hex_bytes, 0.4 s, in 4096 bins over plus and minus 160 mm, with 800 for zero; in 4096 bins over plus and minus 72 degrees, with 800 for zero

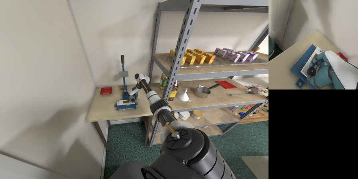R -7 598 592, 1 100 -1, -96 0 -27, 23, tips 16 27 124, 25 64 126, 6 66 126, -10 43 56, -22 42 51. Base. Head -44 38. Camera 658, 1 62 78, 100 -1 0

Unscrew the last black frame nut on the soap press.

8098027FB7FF803BEEA1E8027B28027FD8758078008588048027E783A7FC7F681D800800800800800
